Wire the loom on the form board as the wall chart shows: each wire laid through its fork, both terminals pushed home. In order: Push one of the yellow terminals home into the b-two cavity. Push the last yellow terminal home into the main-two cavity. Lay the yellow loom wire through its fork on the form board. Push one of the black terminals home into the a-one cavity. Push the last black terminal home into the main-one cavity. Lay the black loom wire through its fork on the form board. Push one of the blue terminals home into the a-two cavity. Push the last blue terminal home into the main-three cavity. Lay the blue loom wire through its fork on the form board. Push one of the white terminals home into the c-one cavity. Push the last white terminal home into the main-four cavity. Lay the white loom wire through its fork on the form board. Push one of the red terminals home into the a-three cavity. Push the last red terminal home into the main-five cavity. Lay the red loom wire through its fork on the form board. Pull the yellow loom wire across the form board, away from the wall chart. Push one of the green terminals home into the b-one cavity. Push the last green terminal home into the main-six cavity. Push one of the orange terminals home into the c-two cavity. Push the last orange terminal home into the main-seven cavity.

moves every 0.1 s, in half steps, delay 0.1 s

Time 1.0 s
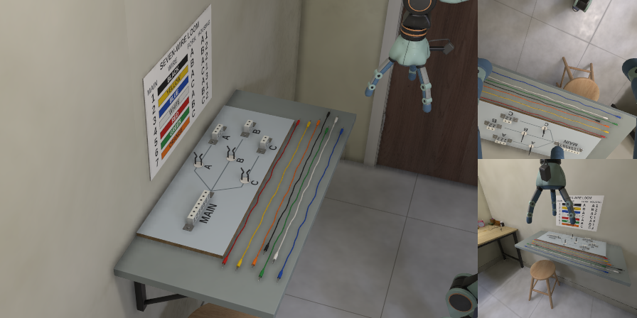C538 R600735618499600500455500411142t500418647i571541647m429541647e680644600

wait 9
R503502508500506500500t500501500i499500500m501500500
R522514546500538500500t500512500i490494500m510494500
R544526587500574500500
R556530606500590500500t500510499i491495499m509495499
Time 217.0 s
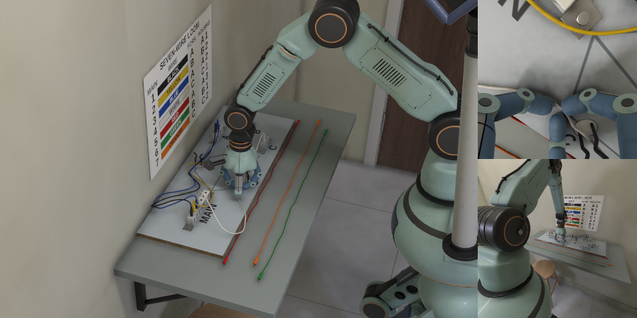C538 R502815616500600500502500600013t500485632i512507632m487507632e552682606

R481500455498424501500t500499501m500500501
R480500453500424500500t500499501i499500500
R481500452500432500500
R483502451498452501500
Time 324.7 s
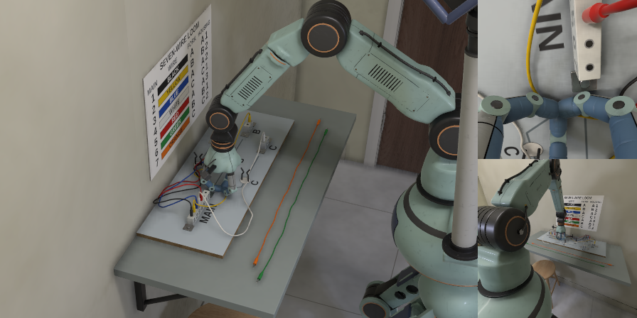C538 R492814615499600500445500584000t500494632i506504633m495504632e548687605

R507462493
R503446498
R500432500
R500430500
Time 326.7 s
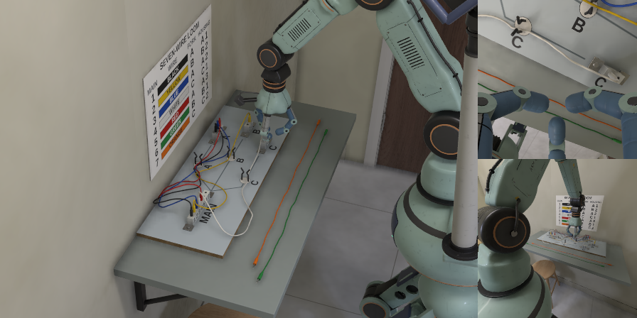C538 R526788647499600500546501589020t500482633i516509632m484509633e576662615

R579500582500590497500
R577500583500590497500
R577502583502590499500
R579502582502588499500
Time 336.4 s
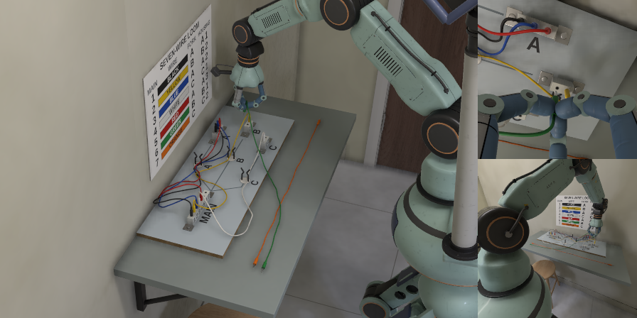C538 R505793686496600501552501586002t500489633i506503631m493505633e564686636

R509532506
R512536504
R513530501
R510520500
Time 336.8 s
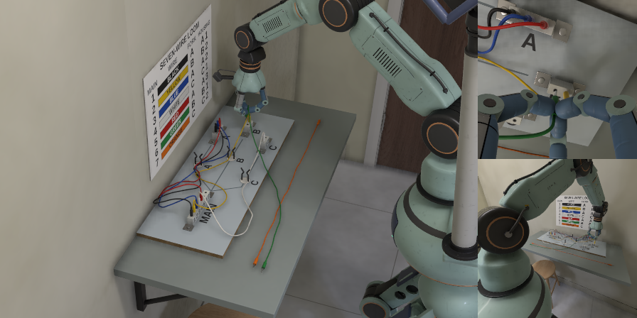C538 R507799686496600501551501586002t500489633i506503631m493505633e563688638

R507516500
R500514500
R496512501
hold
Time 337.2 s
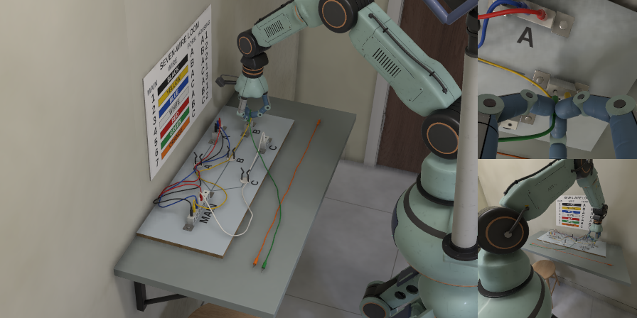C538 R508802686496600502551501586002t500489633i506503631m493505633e563689638

R498506501
hold
hold
R496508501t500510493i490494492m513492489
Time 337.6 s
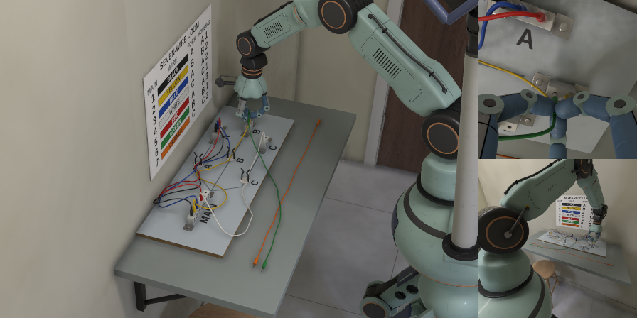C538 R508802686496600502551501586002t500489633i506503631m492505633e563690638

R493512500t500515489i484491485m519488482
R496518501t500517488i482490483m521487480
R498522501t500517487
R498524501
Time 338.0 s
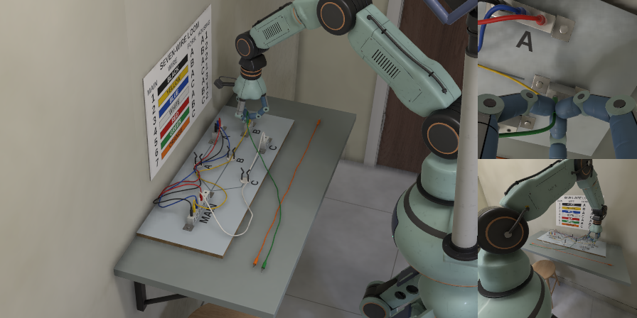C538 R507804686496600502551501586003t500489633i506503631m492505632e562691639

R498528501
R498528501
hold
hold
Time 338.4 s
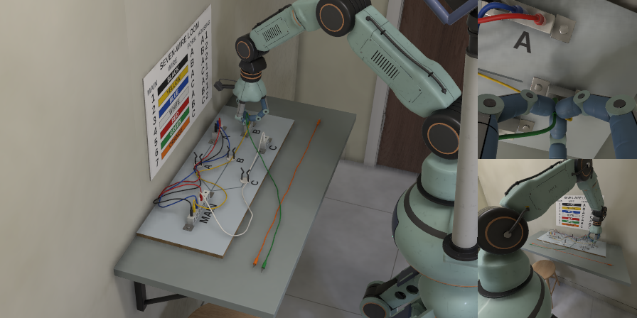C538 R507805686496600502551501586003t500489632i507503631m492505632e562692639

R498506501
R497496500
R497496500
R498496501i481489481m521487479
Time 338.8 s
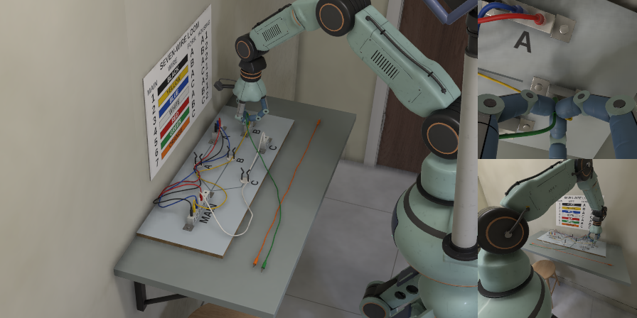C538 R507805686497600501551501586002t500489633i506503631m493505633e562692639

hold
hold
Rt500515488i483490484m519488482
Rt500507493i492496492m509494490
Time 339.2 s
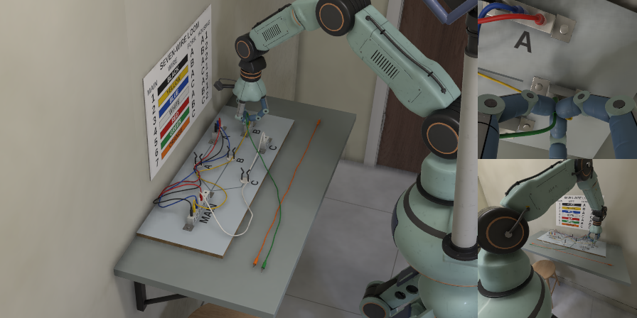C538 R507805686497600501551501586002t500489633i506503632m493505633e562692639

Rt500497498i505503499m497501498
Rt500493500i509506501m492504500
Rt500492501i511507502m491504501
Rt500495501i507504502m492505501
